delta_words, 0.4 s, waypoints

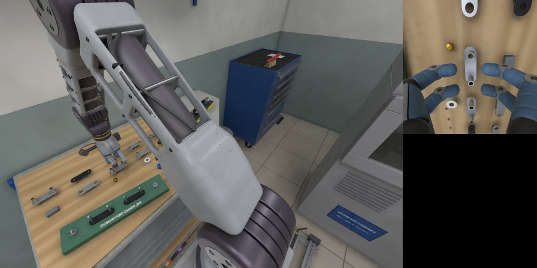R -361 542 452, 0 100 0, -75 0 66, 34, tips 18 -25 131, 18 24 130, -18 25 130, -18 -25 131. Base. Camera 604, 0 65 76, 100 0 0

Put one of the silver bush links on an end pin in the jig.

R left 4 down 11 away 4 tipaway 0 close 1t500500499i500499500m500500500r500500499 B500501500
